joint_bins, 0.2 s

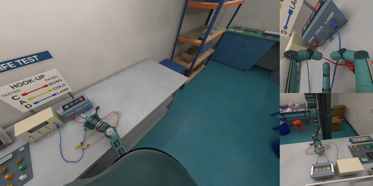R joints -48 0 105 88 -26 93, 346 447 67, 28 84 -46, -7 -46 -88, 22, tips 0 -19 136, 17 10 137, -17 10 136. Torso joints 588. Base. Camera 108 14 682, 66 12 -74, 18 -98 0

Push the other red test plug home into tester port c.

139 128 141 84 105 178 40 128 128 128 128 128 128 128 128 128 128 128 128 128
